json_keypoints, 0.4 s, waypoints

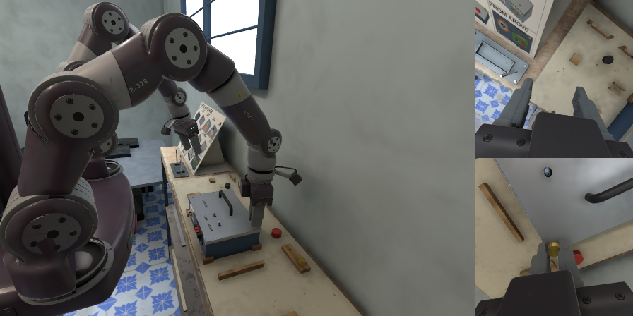R 451 -97 952, -1 2 -100, 25 97 1, 17. L 372 329 1008, 28 14 -95, 42 -91 -1, 60. Base. Camera 196 -556 1336, 36 85 -38, 93 -37 5
{"right": {"points": [452.0, -99.1, 1071.7, 446.8, -114.9, 951.5, 455.9, -79.6, 952.0]}, "left": {"points": [338.1, 312.9, 1121.5, 388.7, 293.0, 1007.3, 355.3, 365.5, 1007.8]}, "base": [0.0, 0.0, 0.000]}

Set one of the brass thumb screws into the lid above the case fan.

{"right": {"points": [452.1, -98.7, 1061.1, 447.8, -110.9, 940.9, 455.2, -82.7, 941.4]}, "left": {"points": [338.3, 312.8, 1121.4, 388.8, 293.0, 1007.2, 355.5, 365.5, 1007.7]}}
